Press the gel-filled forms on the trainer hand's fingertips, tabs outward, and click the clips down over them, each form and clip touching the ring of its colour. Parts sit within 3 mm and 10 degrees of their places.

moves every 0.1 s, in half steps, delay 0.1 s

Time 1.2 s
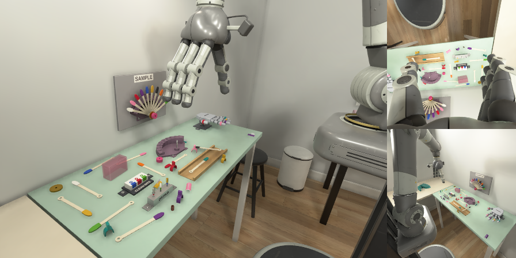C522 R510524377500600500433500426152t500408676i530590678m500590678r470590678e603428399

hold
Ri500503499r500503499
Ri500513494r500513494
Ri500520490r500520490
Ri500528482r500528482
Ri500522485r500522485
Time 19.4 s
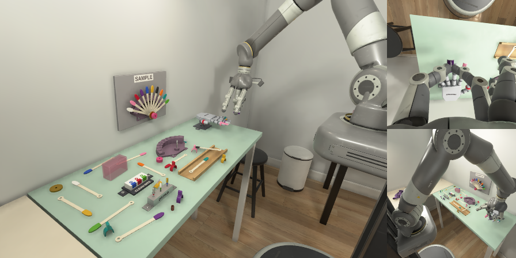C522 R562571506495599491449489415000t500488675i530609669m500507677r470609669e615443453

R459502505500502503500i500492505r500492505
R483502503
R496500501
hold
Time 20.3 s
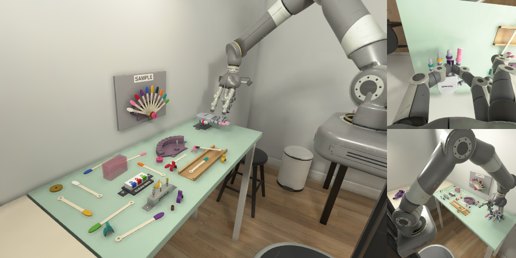C522 R550571507495599490446489417000t500488675i530598676m500507677r470598676e610447455

R518530487494498492500
R511534491496498493500
R504534496497498494500
R501526499
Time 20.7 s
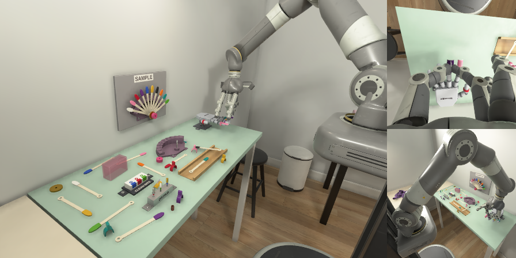C522 R554577504501599486447488416000t500488675i530598676m500507677r470598676e608449457

R500522500
R499514501
R497510503
R499506501
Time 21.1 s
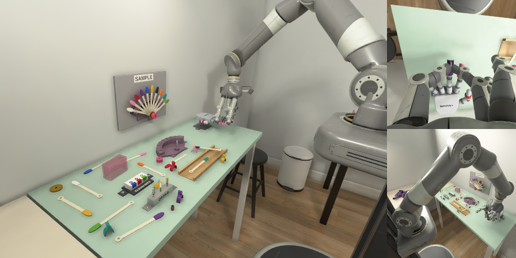C522 R554582504502599485447489416000t500488675i530598676m500507677r470598676e606452459

R500504500
R500504500
R500504500
hold
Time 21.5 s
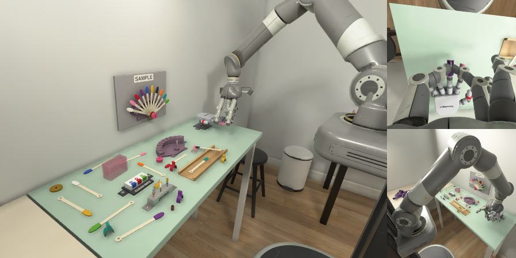C522 R554583504502599485447489416000t500488675i530598676m500507677r470598676e606452460

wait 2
R500502500t500508497m500488495
R500500500t500499500m500499500
R500498500t500498500m500501500
Rt500497500m500502500
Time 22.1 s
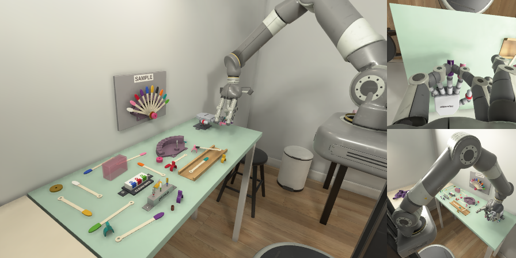C522 R554583504502599486447489416000t500487675i530598676m500508678r470598676e606452460

Rt500497499m500503499
R500498500t500495500i500508496m500506500r500508496
R500486500i500514491m500506500r500514491
R499470499t500498501i500518488r500518488
R497450494500502500500t500499501
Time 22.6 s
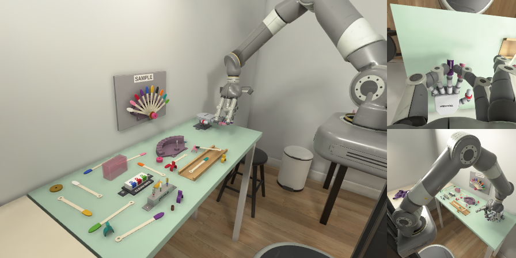C522 R554582504502599485447489416008t500482675i530605672m500514678r470605672e607452459

R491438486500504500500i500512490r500512490
R475456462500508500500i500509493r500509493
R458482434499512501500i500507494m500501500r500507494
R442496413500516503500
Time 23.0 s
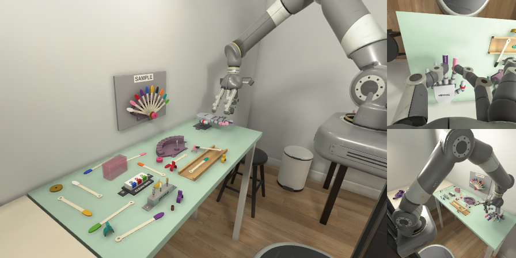C522 R551571500501599486444489418012t500481676i530620661m500516678r470620661e608446453

R435498401500518503500
R433498394500520503500
R433500394500520503500
R434500395500520503500
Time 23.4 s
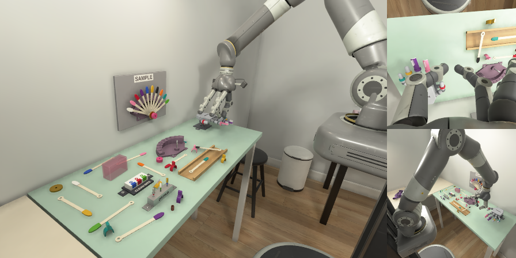C522 R537570479497599486433488426012t500481676i530624657m500517678r470624657e603441444

R432500395500520503500
R432500395499518504500
R432498395499518504500
R433498397501520504500
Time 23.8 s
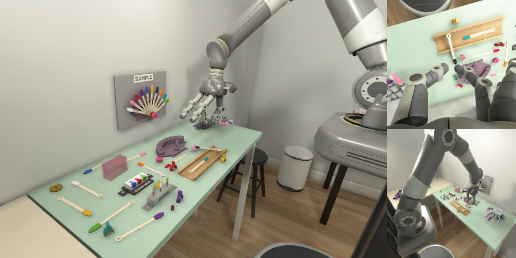C522 R522571455493599487423486438012t500481676i530624657m500517678r470624657e597439435

R432500395501520504500
R432500392501520504500
R432500395501520504500
R433500397500520503500
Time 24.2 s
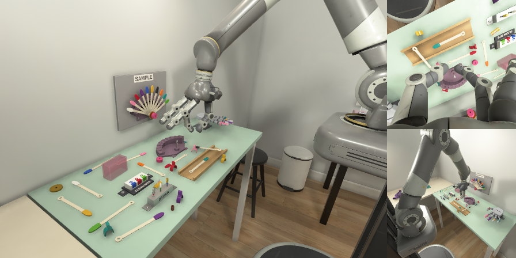C522 R507571432489599490415485450012t500481676i530624657m500517678r470624657e589439424

R433502394500518503500
R433516397501518504500
R433532397501520504500e444530437
R440552409501518504500
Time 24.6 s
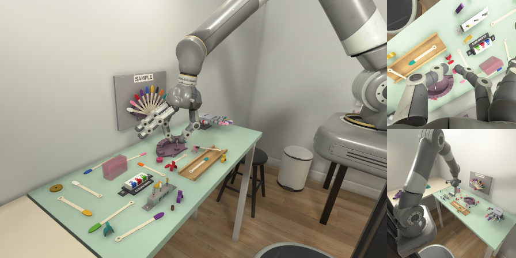C522 R491572408486599493408484463012t500481676i530624657m500517678r470624657e579443413

R451562425501514504500
R469548454500508503500
R485528478500504503500
R497512494
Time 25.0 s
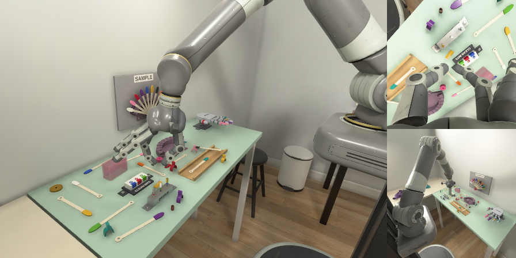C522 R480583391484599495405484473012t500481676i530624657m500517678r470624657e567451402

hold
R501500501
hold
hold
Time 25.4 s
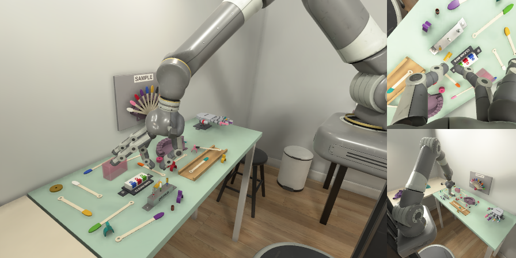C522 R480585391483598495405483474012t500481676i530624657m500517678r470624657e566452402

R501504499500504500500
R501512496500506500500
R501520496500504500500
R500528500500504500500
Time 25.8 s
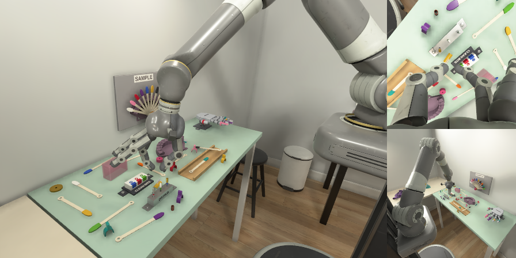C522 R480587390483598496404482477012t500481676i530624657m500517678r470624657e565453401

R501532501
R500532500
R501530499
R500526500
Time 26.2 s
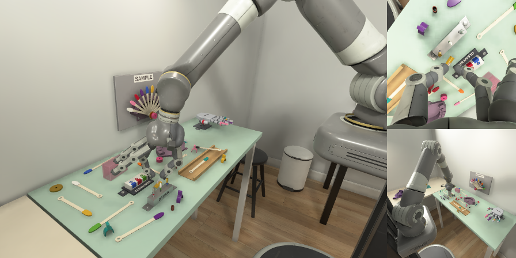C522 R480594390483598496404483478012t500481676i530624657m500517678r470624657e562456400

R500520500
R500516500
R500510500
R500504500
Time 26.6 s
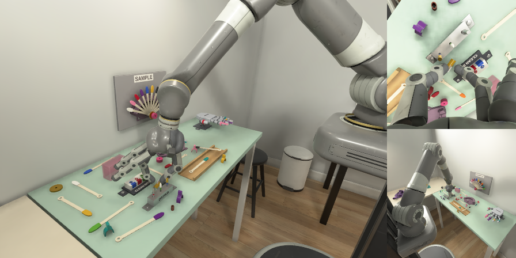C522 R480598390483598496404483478012t500481676i530624657m500517678r470624657e560459400

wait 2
Rt500505500m500496500
hold
Rt500505500m500496500
Rt500505500m500496500
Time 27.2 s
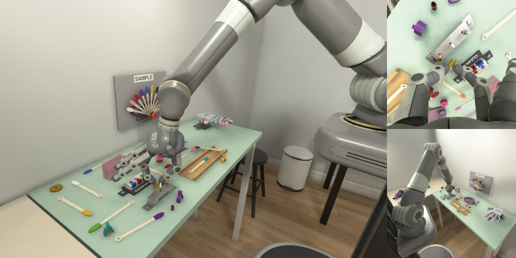C522 R480599390483598496404482478006t500485676i530624657m500514678r470624657e560459400

Rt500505500m500496500
Rt500505500m500496500
Rt500501500m500499500
Rt500506497i500497503m500490496r500497503
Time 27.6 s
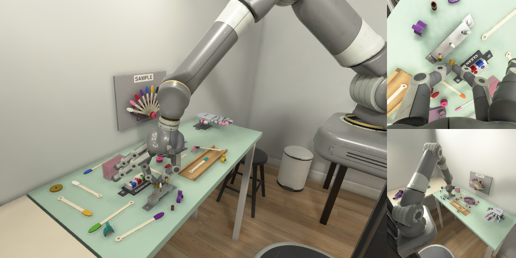C522 R480598390483598496404482478000t500489676i530624657m500512678r470624657e560459400

R500502500t500512494i500493506m500480490r500493506
Rt500516491m500475486
R500492500t500515492i500492506m500477487r500492506
R500478500t500514494i500492506m500479490r500492506
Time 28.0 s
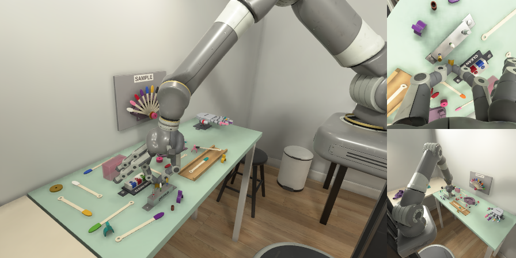C522 R480599390483598496404483478000t500490675i530618662m500509677r470618662e560459400

R504452504500502500500t500508497i500492506m500487495r500492506
R509420511500506500500t500506497i500492505m500490496r500492505
R522400532501518499500t500507497i500492505r500492505
R538398562500534497500t500508497i500492505m500488495r500492505
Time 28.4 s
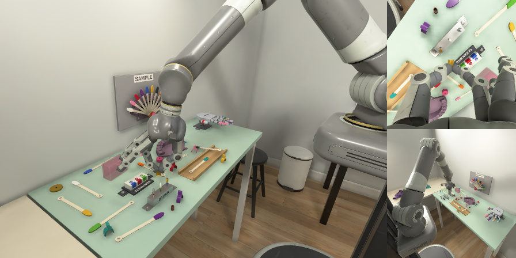C522 R481588391483598496404482480000t500490675i530610668m500510677r470610668e565453401

R554422585499546496500t500510496i500492505m500485494r500492505
R564456604499556496500t500511495m500483492
R568482611500562494500t500513494m500480490
R569494613500562494500t500514493m500478489
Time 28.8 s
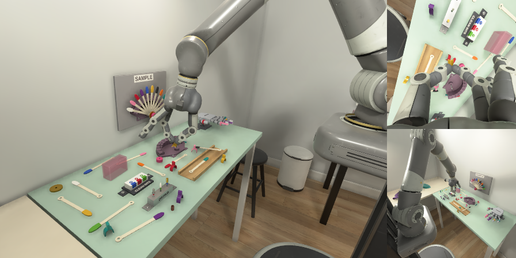C522 R494571411484599502403484519000t500490675i530600674m500509677r470600674e579440402

R570500615499562496500t500516492m500476487
R571502613500562497500
R570502612500562497500
R568500611499562496500
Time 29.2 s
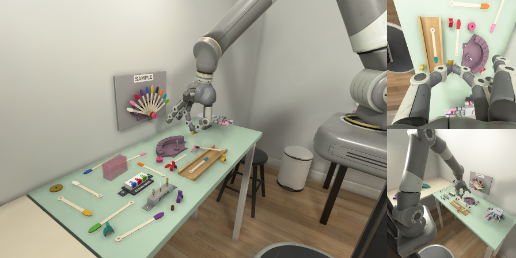C522 R507570434488599507419486557000t500490675i530600675m500509677r470600675e586437406

R570500612499562496500
R570500612499562496500
R568500611499560499500
R567500612499560499500
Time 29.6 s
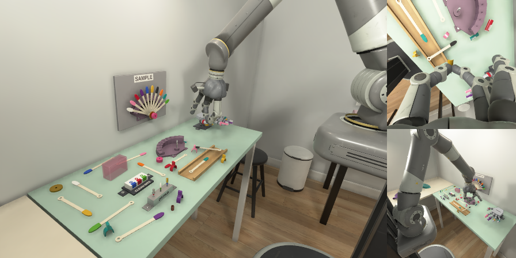C522 R525570462496599509460490591000t500490675i530600675m500509677r470600675e588436411

R568500613499562499500
R570500612499562499500
R570500612497560500500
R568500613497560500500
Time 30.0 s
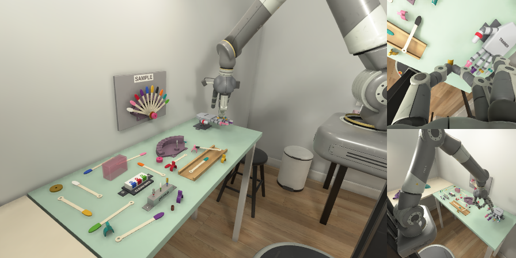C522 R541570487500600508507492599000t500490675i530600675m500509677r470600675e587439419

R566500605497556500500
R558500592500550500500
R542500569500538500500
R523500539500522500500
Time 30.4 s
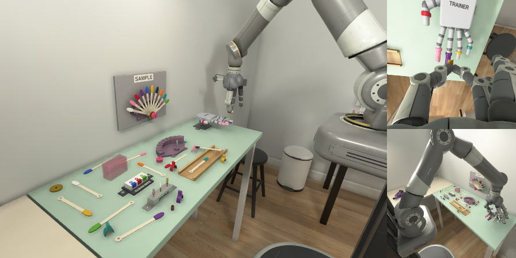C522 R554570509503600505547494588000t500490675i530600675m500509677r470600675e585444430

R510500518
R503498506503502500500t500514494m500479490
Rt500509496i500499500m500487494r500499500
Rt500507497m500490496
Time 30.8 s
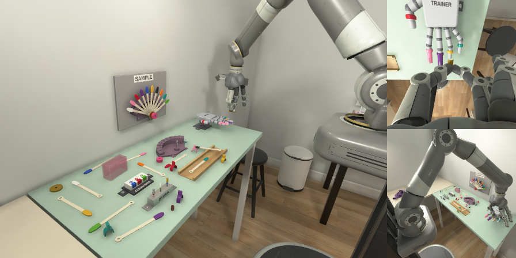C522 R557570512503600505553494585000t500490675i530600675m500509677r470600675e585446433

hold
R501510499500498497500i500498501r500498501
R500526497503496491500t500507497i500497501m500489495r500497501
R499538499504496490500
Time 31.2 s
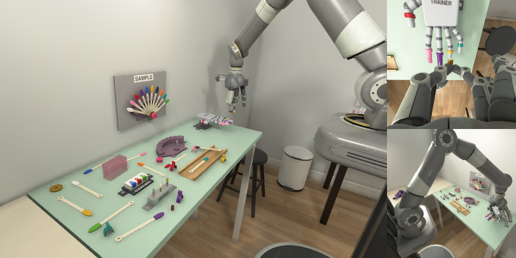C522 R557571512504600505552493585000t500490675i530598675m500510678r470598675e584446433

R496542499503496491500
R500538500503498494500
R500528500
R499518499
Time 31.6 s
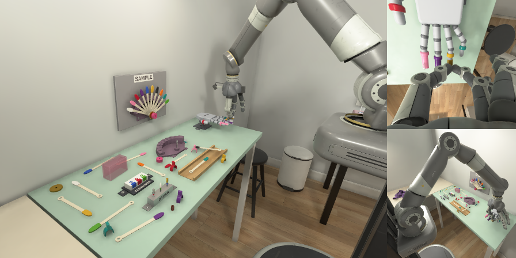C522 R557580512510599508550488586000t500490675i530595676m500510678r470595676e578451434

R497512500
R499510501
R499508501
Ri500499500m500488495r500499500
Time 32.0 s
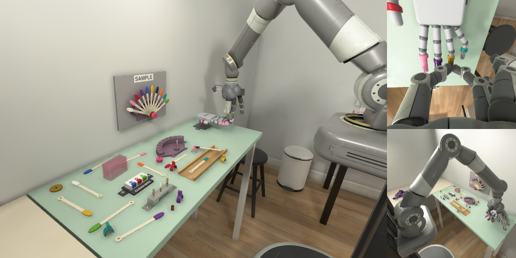C522 R556583512510599508550488586000t500490675i530595676m500510678r470595676e577453435

R500506500t500508497m500486494
Rt500510496m500483493
Rt500511495m500481491
Rt500513494m500478489
Rt500514493m500476488
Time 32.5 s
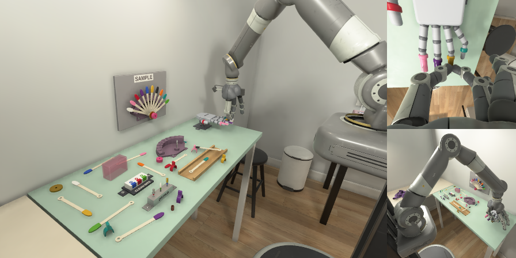C522 R556583512510599508550488586000t500491675i530594676m500510677r470594676e577453435

Rt500515493m500475487
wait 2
R497508500497500494500t500520490m500467482
R497510500494500492500t500521489m500466480
Rm500465480
hold
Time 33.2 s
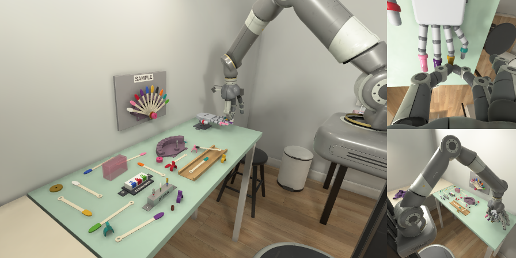C522 R556583513513599507549487586000t500491675i530594676m500510677r470594676e575454435

hold
R497510500497500494500
R496512501494500492500
R496514501496498493500
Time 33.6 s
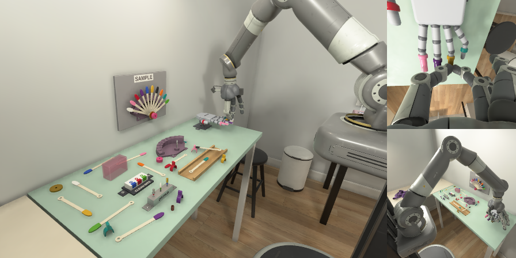C522 R556583513515599506549487586000t500491675i530594676m500510677r470594676e574455436

hold
Rt500521488
hold
hold
R499514501
R499516501
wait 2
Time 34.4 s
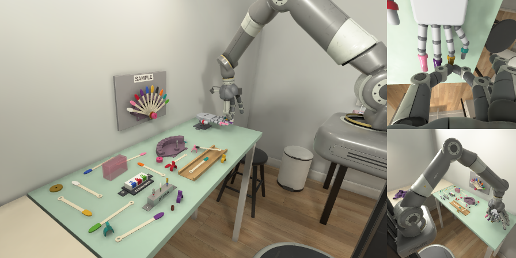C522 R556584513518598504548487587000t500491674i530594676m500510677r470594676e573457436

hold
R500510500501500504500t500518491m500470484
R501506499503500508500t500516493m500474487
R501504496504500510500t500514494m500476489
R499502496506500508500t500513495m500478490
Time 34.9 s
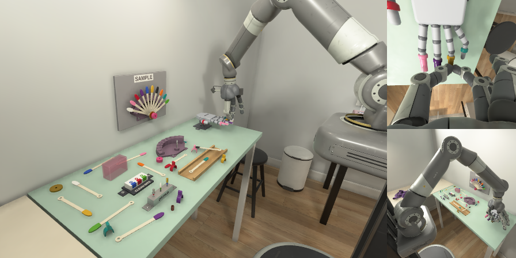C522 R556583513514599506549488586000t500491675i530594676m500510677r470594676e575455436

Rt500512495m500480491
hold
Rt500511495m500481491
hold
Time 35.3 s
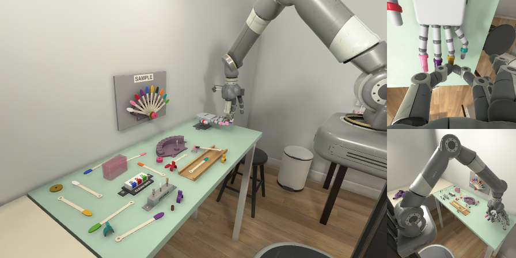C522 R556583512511599508549487586000t500491675i530594676m500510678r470594676e576453435

Rm500482492
Rt500510495
hold
R499502499
Rm500483492
R499502496
R497502494
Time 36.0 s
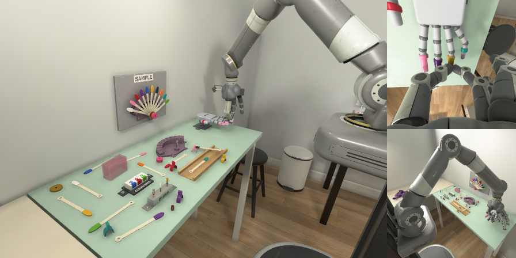C522 R556583512511599508549487586000t500491675i530594676m500510678r470594676e576453435

hold
hold
hold
Rt500505498m500491497
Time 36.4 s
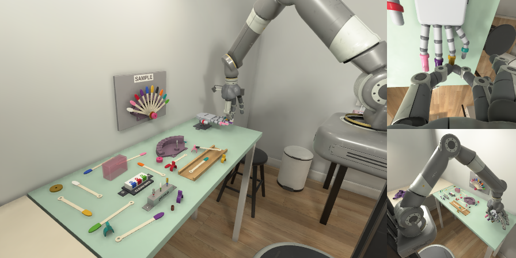C522 R556583512511599508549487586000t500491675i530594676m500510677r470594676e576453434

Rt500501500m500500501
Rt500499500m500501500
R500502500t500497500m500503500
Rt500496500m500503499
Rt500490500i500509496m500507500r500509496
Rt500490500i500519490m500507500r500519490
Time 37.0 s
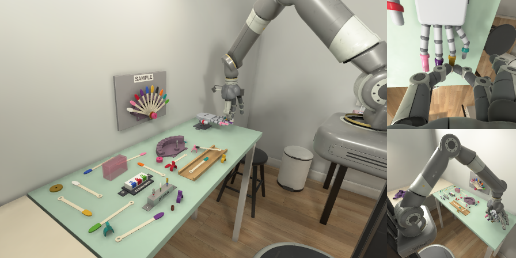C522 R556583512511599508549487586003t500488675i530594676m500514678r470594676e576453434

Ri500520489m500504500r500520489
Rt500494501i500518488r500518488
Rt500494501i500513490r500513490
Ri500509492r500509492
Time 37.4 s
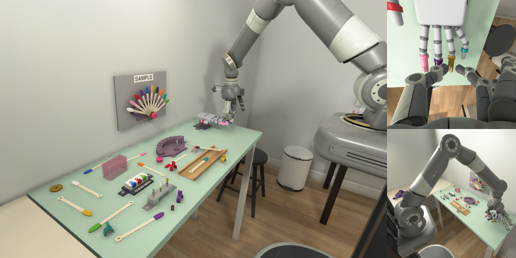C522 R556583512511599508549487586015t500481675i530616664m500519678r470616664e576453435

R500500500t500496501i500506495r500506495
R500500500t500496501
R500496500t500496502
R501488501
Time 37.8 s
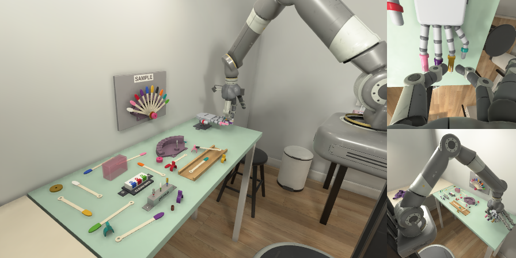C522 R556583512511599508549488586017t500479675i530624657m500519678r470624657e577453435

R501476501
R499460499500496500500t500500501
R494444497500490500500t500502499
R487448490500474500500t500502499
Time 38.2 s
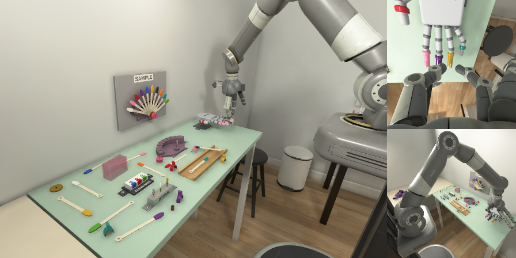C522 R556576512511599508547488587020t500476677i530624657m500519678r470624657e579450433

R476474482500450500500
R464494474500430500500
R458498471500414503500
R457500467500408503500
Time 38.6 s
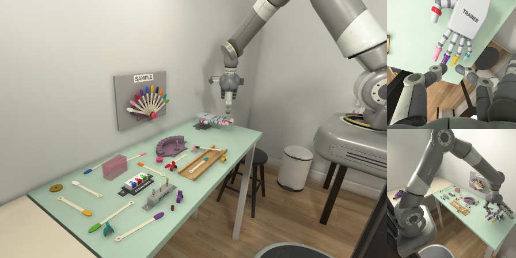C522 R549571507506599512506487599018t500478676i530624657m500519678r470624657e584445429

R456500465500406500500
R453500465499406501500
R453500468499406501500
R457500470499406501500
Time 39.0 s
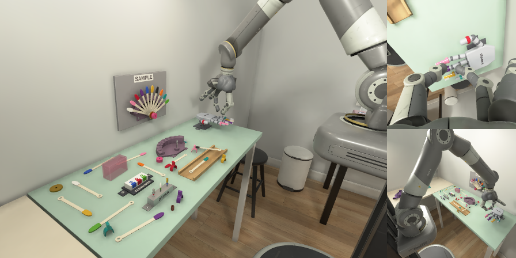C522 R539571500495599512438487578018t500478676i530624657m500519678r470624657e590441431

R456500468497406503500
R453500468497406503500
R454500470499406501500
R451500470499406501500e501514528
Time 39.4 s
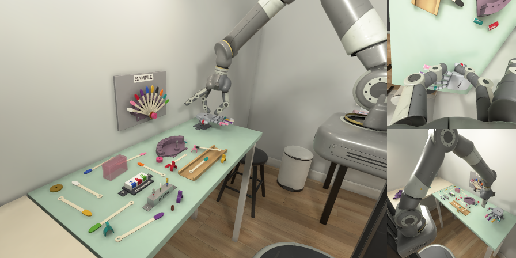C522 R528571493488599505402487516018t500478676i530624657m500519678r470624657e595441436

R453500468497406500500
R453500468497406500500
R451500470497406500500
R451500470497406500500
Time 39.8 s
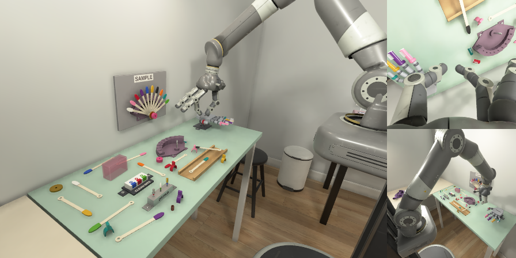C522 R518570485488599494417487446018t500478676i530624657m500519678r470624657e594445443

R450502468497406500500
R450508468500406500500
R450522468500406500500
R453540468499412499500
